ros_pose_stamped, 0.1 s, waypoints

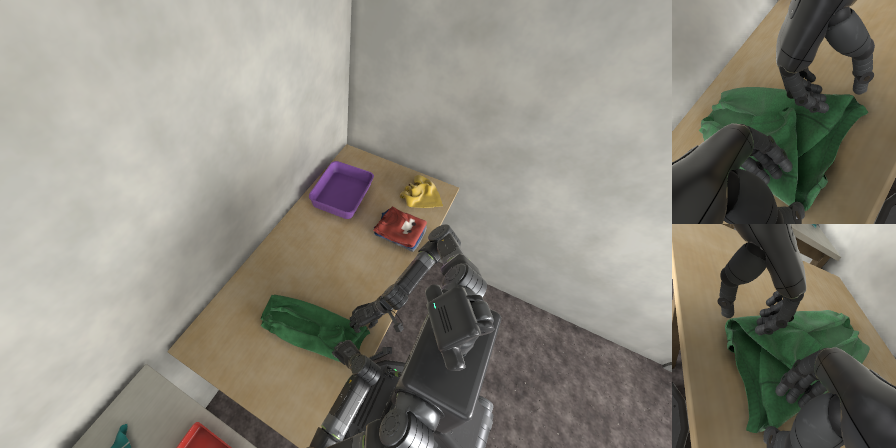R 256 -107 42, 0 0 -100, 73 68 0, 34, tips 15 22 124, 21 71 125, 4 71 125, -13 72 122, -27 73 109. L 253 20 42, 0 0 -100, -88 47 0, 34, tips 15 -22 124, 21 -71 125, 4 -71 125, -13 -72 122, -28 -74 109. Base. Camera 109 382 1383, 30 -52 -80, -87 -49 0
right_pose: {position: {x: 0.2563, y: -0.1070, z: 0.0423}, orientation: {x: 0.398, y: 0.917, z: 0.001, w: 0.000}}
right_gripper: {position: 0.0341}
right_thumb: {thumb_x: 0.0147, thumb_y: 0.0222, thumb_z: 0.1244}
right_index: {index_x: 0.0209, index_y: 0.0712, index_z: 0.1254}
right_middle: {middle_x: 0.0039, middle_y: 0.0712, middle_z: 0.1251}
right_ring: {ring_x: -0.0129, ring_y: 0.0720, ring_z: 0.1216}
right_little: {little_x: -0.0275, little_y: 0.0735, little_z: 0.1095}
left_pose: {position: {x: 0.2530, y: 0.0204, z: 0.0418}, orientation: {x: -0.513, y: 0.858, z: 0.000, w: 0.001}}
left_gripper: {position: 0.0341}
left_thumb: {thumb_x: 0.0151, thumb_y: -0.0223, thumb_z: 0.1243}
left_index: {index_x: 0.0211, index_y: -0.0714, index_z: 0.1254}
left_middle: {middle_x: 0.0042, middle_y: -0.0714, middle_z: 0.1252}
left_ring: {ring_x: -0.0127, ring_y: -0.0719, ring_z: 0.1218}
left_little: {little_x: -0.0275, little_y: -0.0737, little_z: 0.1089}
base: {forward: 0.0000, left: 0.0000, turn_left: 0.000}

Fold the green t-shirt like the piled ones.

right_pose: {position: {x: 0.2560, y: -0.1074, z: 0.0135}, orientation: {x: 0.398, y: 0.917, z: 0.002, w: 0.001}}
right_gripper: {position: 0.0342}
right_thumb: {thumb_x: 0.0149, thumb_y: 0.0220, thumb_z: 0.1244}
right_index: {index_x: 0.0209, index_y: 0.0713, index_z: 0.1253}
right_middle: {middle_x: 0.0039, middle_y: 0.0713, middle_z: 0.1251}
right_ring: {ring_x: -0.0128, ring_y: 0.0721, ring_z: 0.1216}
right_little: {little_x: -0.0274, little_y: 0.0736, little_z: 0.1095}
left_pose: {position: {x: 0.2523, y: 0.0216, z: 0.0130}, orientation: {x: -0.513, y: 0.858, z: -0.001, w: 0.002}}
left_gripper: {position: 0.0342}
left_thumb: {thumb_x: 0.0153, thumb_y: -0.0222, thumb_z: 0.1243}
left_index: {index_x: 0.0211, index_y: -0.0715, index_z: 0.1254}
left_middle: {middle_x: 0.0042, middle_y: -0.0714, middle_z: 0.1251}
left_ring: {ring_x: -0.0127, ring_y: -0.0719, ring_z: 0.1217}
left_little: {little_x: -0.0275, little_y: -0.0739, little_z: 0.1089}
base: {forward: 0.0000, left: -0.0001, turn_left: 0.000}
